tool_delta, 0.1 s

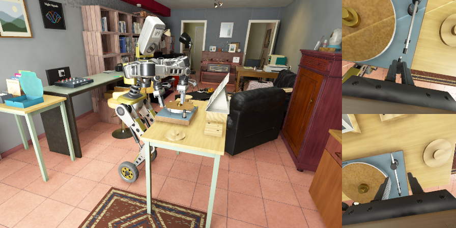R 94 402 1255, -1 100 0, -27 0 -96, 46. L -54 460 1334, 25 97 -8, -33 1 -95, 13. Base. Camera 581, 1 37 93, 100 -2 0

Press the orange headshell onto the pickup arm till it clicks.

R510489525500500505500 L493509508500500499487 B500500500
